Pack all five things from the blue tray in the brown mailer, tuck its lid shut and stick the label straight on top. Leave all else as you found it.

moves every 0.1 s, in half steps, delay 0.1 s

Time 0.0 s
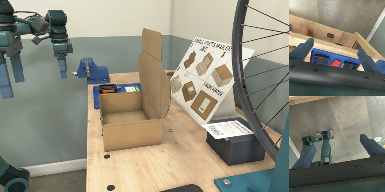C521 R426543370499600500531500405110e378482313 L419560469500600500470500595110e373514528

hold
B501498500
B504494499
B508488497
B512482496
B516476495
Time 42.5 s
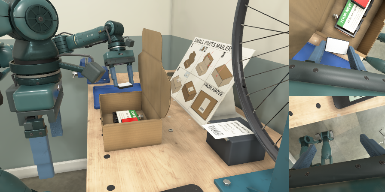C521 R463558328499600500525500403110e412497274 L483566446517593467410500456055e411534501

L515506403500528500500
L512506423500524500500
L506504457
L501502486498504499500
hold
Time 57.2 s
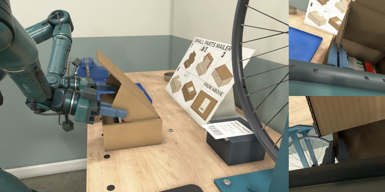C521 R489567388592531522478496597010e450500320 L476566442594517529531491405002e417509484

R501498498499500502500 L500500500
R487484495495500509500
R467468490494500518500e472472461
R450452483490498525500e460468438
R444446477487496533500
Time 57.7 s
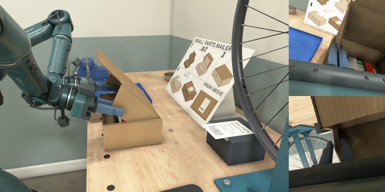C521 R486564387590537521478497598020e447497316 L476566442594517529531491405002e417509484

R459448468482490529500
R482454458480482520500e442496409
R503462454476476511500e457526403
R516464457475474509500e468542414
R530458475475472506500e480534444
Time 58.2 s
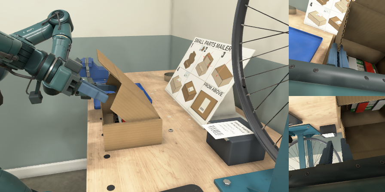C521 R478551378578558523466508594020e433494294 L476566442594517529531491405002e417509484

R537450496473472505500e489510479
R539448508473472505500e494492501
R540446511473470505500e497484513
R538444510475470506500
R537446511473472505540
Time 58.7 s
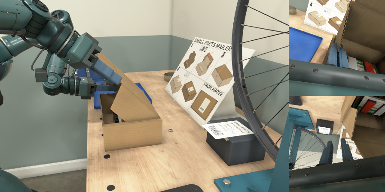C521 R487538376568568527443526578020e430496288 L476566442594517529531491405002e417509484

R530454521473472505540
R517464534473472505540
R502476550475472506538
R491486564476472504500
R484492569476470504500
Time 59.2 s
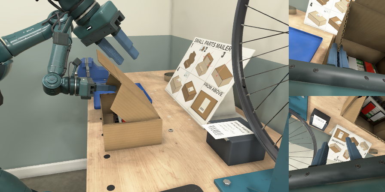C521 R493527383557578526424538553048e434491299 L476566442594517529531491405002e417509484

R483492570473472505500e515474575
R483492570473472505500e513476581
R481492569476472504500e512484578
R477502556476472504500
R469516539476474504500
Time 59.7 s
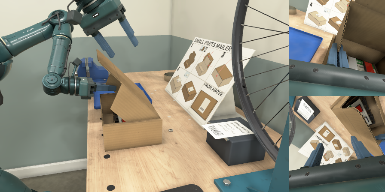C521 R489525402547585521413543522068e439485319 L476566442594517529531491405002e417509484

R464532523478476506500
R463542512481478505500
R467548507479476504500
R472554506478474506500
R482558506481480505500
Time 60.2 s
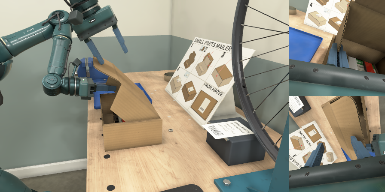C521 R481532407541590514409542496067e441486327 L476566442594516529531491405002e418510483

R492560504488486503500
R505560504
R512554504499498502500e514514508
hold
R498508499
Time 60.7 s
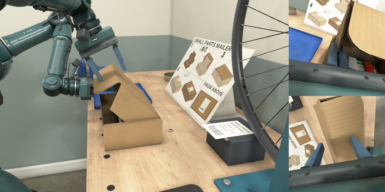C521 R479546409537593508410538479067e444489330 L476566442594516529531491405002e418510483

R495498496
hold
hold
hold
L500498500500498500522
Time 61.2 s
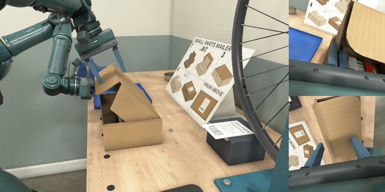C521 R479547409536593508410537478068e444489330 L476566442594516529531491405002e418509484

hold
L500500500
hold
hold
hold
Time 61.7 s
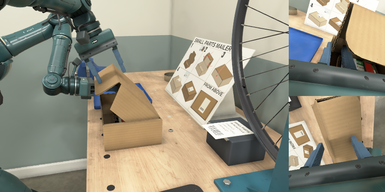C521 R478547409536593508410537478068e444489330 L476566442594516530532491406024e418509483

L497502500502504504500
L492502501503508512500
L482500504504510521500
L475500503505512529500
L467502500501512534500e450462532
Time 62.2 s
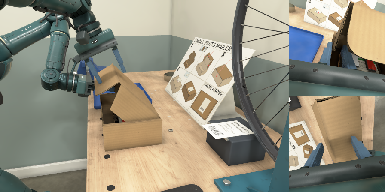C521 R478547409536593508410537478068e444489330 L473566442593526525527497404024e414506486

L460502496494506536500e450462525
L455502493492502537500e457468519
L461502492493500532500e466474514
L471500508493500528500
L480496535495500526500
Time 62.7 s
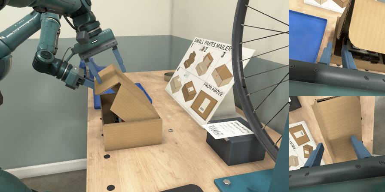C521 R478547409536593508410537479068e444489330 L463566441582554519523500403024e403498492

L489492560493500528500
L498490574488502531500e414532575
L520488572484504533500e428540563
L550486557480508532500e463528534
L573484540477510530500
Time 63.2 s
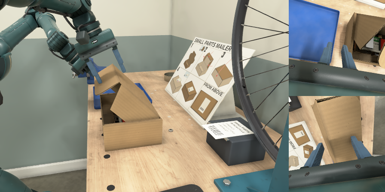C521 R478547409536593508410537479068e444489330 L463564457565575511521496402024e384502508

L582484531475510529500
L586488527477510530540
L594492516478510528540
L598496505477508526540
L594500497479508524540
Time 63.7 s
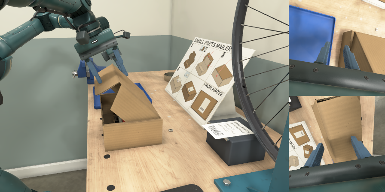C521 R478547409536593508410537479068e444489330 L486560464542590488516479403038e393506505

L587502492480506522540
L584508474484506518540
L578516452486504515539
L564528425493504509500
L544538408498502503500
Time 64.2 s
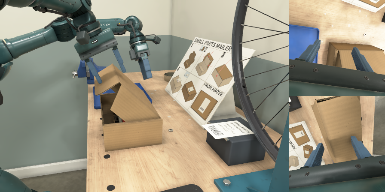C521 R478547409536593508410537479068e444489330 L506562458525593472515467407079e418516487

L530546404
L523554412
L513562429500498500500
L500564452
L485546473e497504510
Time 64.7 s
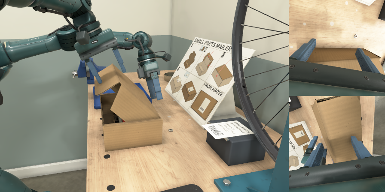C521 R478547409536593508410537479068e444489330 L514577434523593470516466407100e428523471

L474520485
L478504496
L488504499
hold
hold
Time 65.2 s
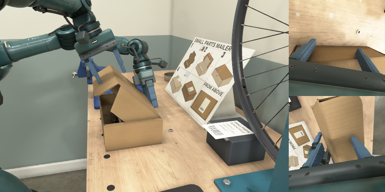C521 R478547409536593508410537478069e444489330 L510581431523593470516466407100e427523474

R506518502499500502500
R508536503498500506500
R515544504498500509500
R519542505498500509500
R519542505498502509500
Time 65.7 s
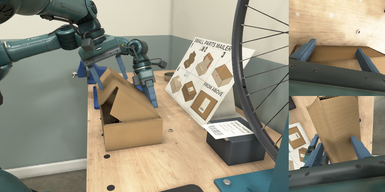C521 R479552409532595507408533478069e446492331 L510581431523593470516466407100e427523474

R518544504499502507500
R515542504499500507500
R509540502498500509500
R502532501497500510500
R494526498497500510500 L500496503
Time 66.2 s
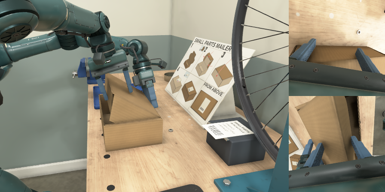C521 R482563410522597505405523477069e451498334 L510581431524593470516466407100e427523474

R487522497496500515500 L504476518
R482522496495500519500 L506452535503500500460
R485520496497502520500 L493436545512498507460
R487522497496502522506 L475430541523498513460
R485522496496500522500 L463428537530496516460
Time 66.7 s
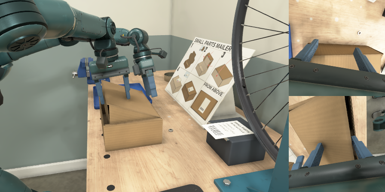C521 R479566409510599502403510477071e453502336 L509571438521595476518472406084e426519475

R485526496496500522500e509518512 L462434536534496519460
R490522497495500519500 L467444530529496518460
R493520499495500519500 L471454523523496516467
R496522499496500518500 L482474514514498508500
R496524499496500515500 L493492505
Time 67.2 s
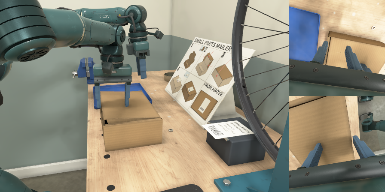C521 R477571408495600499403495477077e455506339 L501556446508600499522497403043e424508468

R497518500497500510500 L500500500502500501500
hold
L501502498
hold
hold
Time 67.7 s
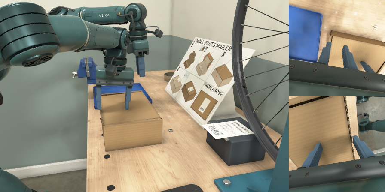C521 R477573408490599497403489477076e456509340 L500555446507600502523500403028e424507467

hold
L502502501
hold
hold
L502502501
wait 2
R504486498501500496460
R515466491503500487460
R546460477507500475460
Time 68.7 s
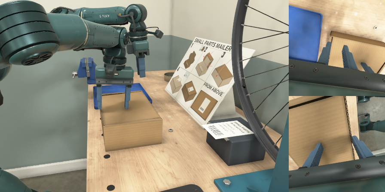C521 R478571408493600498403492477069e456508340 L500556447507600502523500403028e424507467

R572470463507500468466
R590480454509502466500 L501500498
R591482452509500466500
R591484452507500465500e492490455
R590486454507500465500
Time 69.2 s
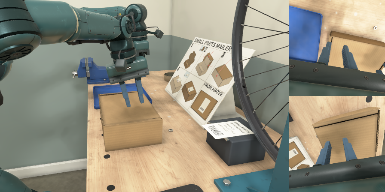C521 R498564398521598505405522478030e454504328 L500555446507600502523500403028e424507467

R586494455507500465500
R583500456507500465500
R580504456507500465500
R577508456508500463500
R576510458508500463500
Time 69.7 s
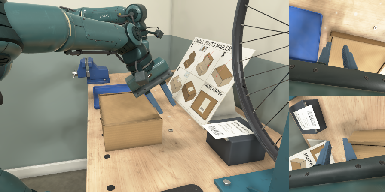C521 R520564386551585511417552480030e452505318 L500555446507600502523500403028e424507467

R575512457507502465500
R571516462507502465500
R563524468509500466500e508542473
R543534481506500469500e510548477
R526538493506500477500
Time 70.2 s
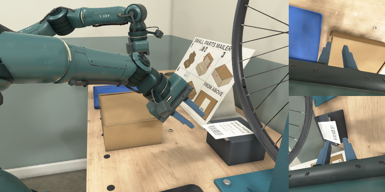C521 R538569376574565517437576485030e453512310 L500556446507600502523500403028e424507467

R510526503504500485500
hold
hold
hold
R515508504500498500500
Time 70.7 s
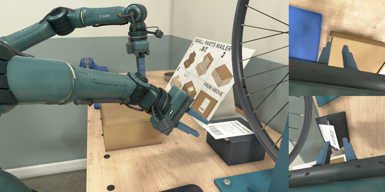C521 R540573377580557518444582487030e455518308 L500555446507600502523500403028e424507467

R531516509500496500500
R540516511
R540506511500498500470
R527490508
R510482503
